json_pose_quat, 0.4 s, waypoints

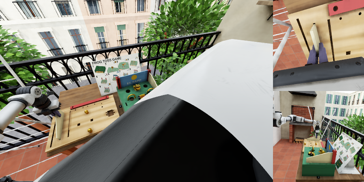R 806 117 83, 0 1 -100, -37 -93 -1, 5. Base. Camera 228 -55 638, 49 -47 -73, -69 -72 0
{"arm": {"position": [0.806, 0.117, 0.083], "rotation": [0.004, -0.983, 0.186, 0.003], "gripper": 0.005}, "base": [0.000, 0.000, 0.000]}

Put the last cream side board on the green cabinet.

{"arm": {"position": [0.793, 0.088, 0.133], "rotation": [0.002, -0.983, 0.182, 0.002], "gripper": 0.000}}
